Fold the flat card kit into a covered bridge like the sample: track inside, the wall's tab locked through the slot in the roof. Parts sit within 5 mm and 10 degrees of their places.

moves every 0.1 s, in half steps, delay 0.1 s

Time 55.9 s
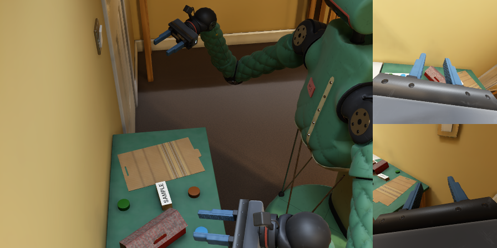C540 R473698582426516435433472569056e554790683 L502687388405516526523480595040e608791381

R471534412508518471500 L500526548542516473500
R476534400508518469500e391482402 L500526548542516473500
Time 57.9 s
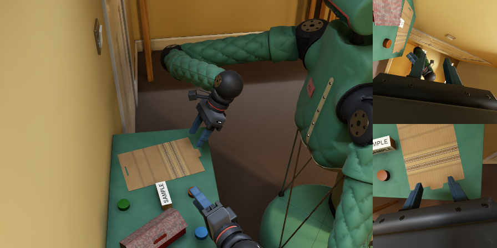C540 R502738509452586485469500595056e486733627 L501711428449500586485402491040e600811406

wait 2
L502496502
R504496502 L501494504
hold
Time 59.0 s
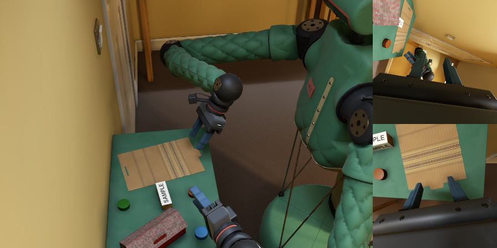C540 R503743509453587485468500595056e485729629 L501710428449500586485402491040e600810406

R502546500498500500500e499466524
R504528500e501482512 L502496502
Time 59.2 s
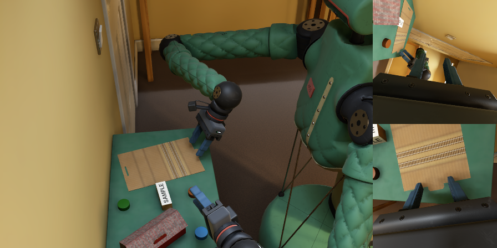C540 R502750508453587485468500595056e485724632 L501710428449500586485402491040e600810406

R502516502e501496508
R500506502500500500460
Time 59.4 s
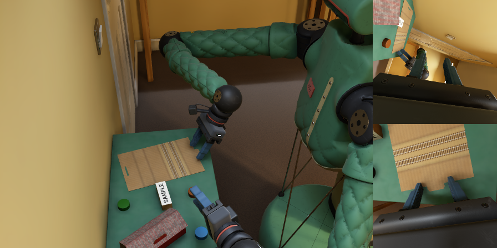C540 R503752508453587484468500595056e485722633 L501710428449500586485402491040e600810406

R500502502500500500460
R500502502500500500460
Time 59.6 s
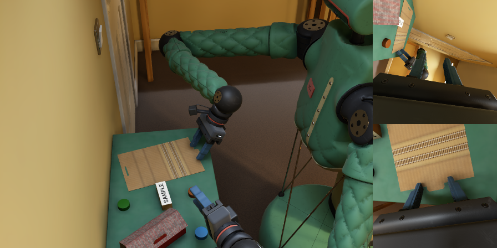C540 R503752508453587484469500595044e485721633 L501710428449500586485402491040e600810406

R500502502500500500460
R500502502500498500490
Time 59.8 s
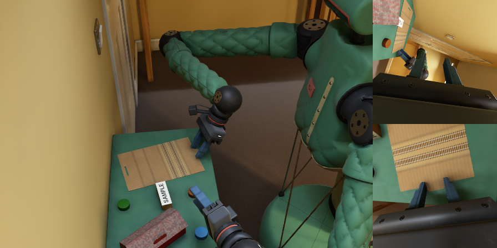C540 R503752508453587484469500595038e485721633 L501710428449500586485402491040e600810406

R500502502500500500490
R500500502500500500490
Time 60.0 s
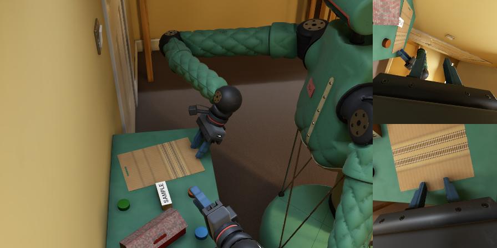C540 R503752508453587484468500595038e485721633 L501710428449500586485402491040e600810406

R502486502
R502468500
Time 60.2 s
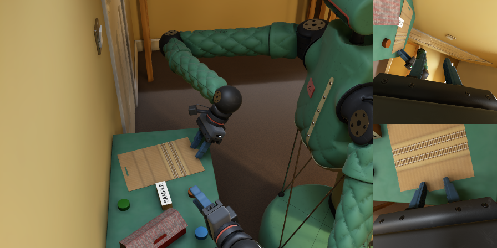C540 R503752508453587484468500595038e485721633 L501710428449500586485402491040e600810406

R504438497500500498500
R509420489500498498500
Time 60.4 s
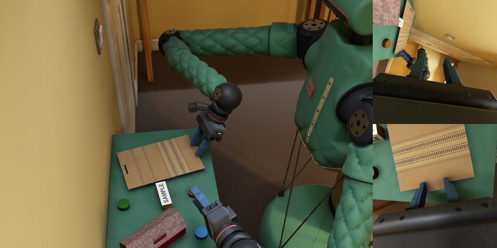C540 R503748508453587484468500595038e485720633 L501710428449500586485402491040e600810406

R522412472500494496500
R534414452503492494500
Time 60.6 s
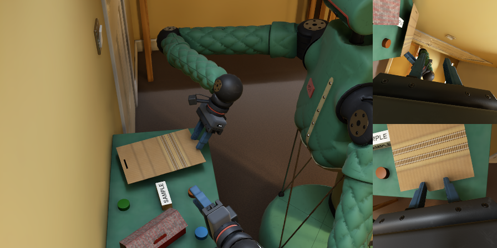C540 R504739506454587484467500594038e484715630 L501710428449500586485402491040e600810405

R544414437505490493500e483444409
R549418429505488491500
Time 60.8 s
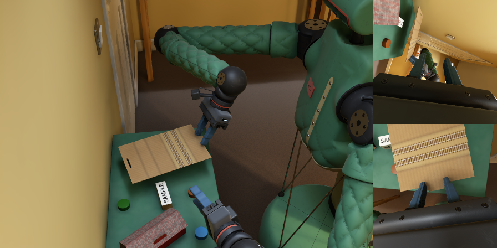C540 R508730500457589484464500593038e482710623 L501710428449500586485402491040e600810405

R551420428503488490500
R553422428503486490500e498448403 L499498506
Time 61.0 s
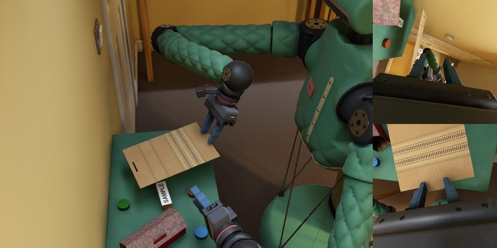C540 R513721492461591484459499591038e480703612 L501710428449500586485402491040e600810406

R551424430503486490500e505404424 L497498508
R546428435503488490500e515368447 L497498508498502500500
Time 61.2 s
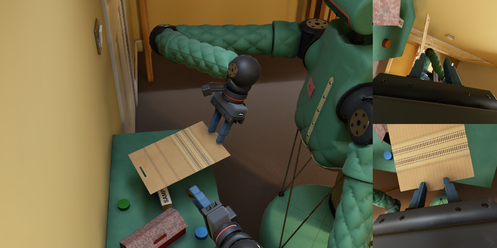C540 R519713484466592483455499589038e480697601 L501710428449500586485402491040e600810406

R536440450501492492500e518382470 L497498508
R524460469500494496500e516418484
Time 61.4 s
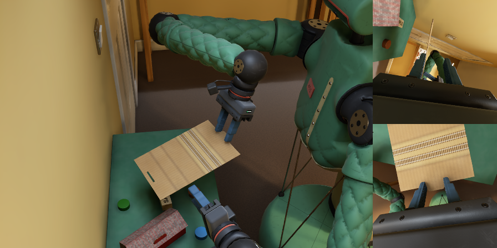C540 R523706477469594484451499587038e481682595 L500710429450500587485402492040e599810406

R512482487e509460495
Re502490500 L500498504
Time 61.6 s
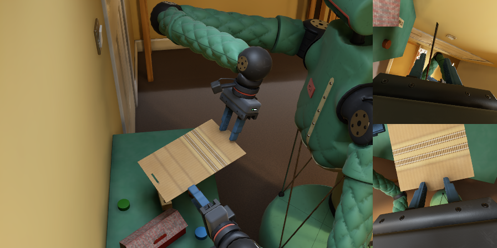C540 R525703474471594483450500586038e484670593 L500711429450500587485401492040e599810406

R500496502
hold
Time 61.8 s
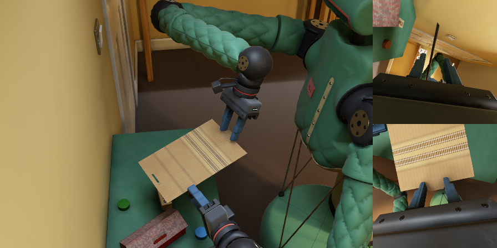C540 R525703474471594483450500586038e484669593 L500711429450501587485402492040e599810406

hold
hold
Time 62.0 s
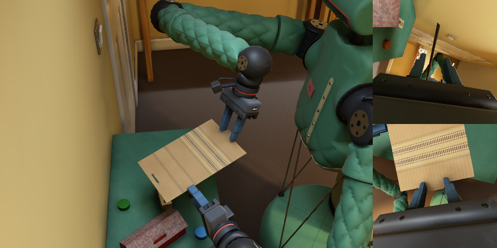C540 R525702474471594483450500586038e484669593 L500711429450501587485402492040e599810406

L497498512502500500482
L489498523502500500478
